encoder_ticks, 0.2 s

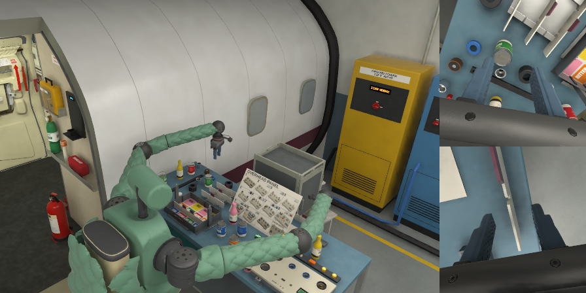R joints 89 28 -96 49 105 -80 -71, 1057 -274 50, 0 21 -98, 100 0 0, 46. L joints 98 48 -85 76 92 -102 -43, 918 418 269, -1 0 -100, -95 -32 1, 46. Torso joints 660. Base. Camera -603 -1103 1447, 63 62 -46, 71 -70 3
3057,2364,954,2603,3242,1143,1240,46,3162,2592,1080,2914,3098,892,1562,46,660,0,0,2048

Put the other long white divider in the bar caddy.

3053,2365,956,2604,3239,1147,1240,46,3163,2592,1080,2914,3098,892,1563,45,661,0,0,2048
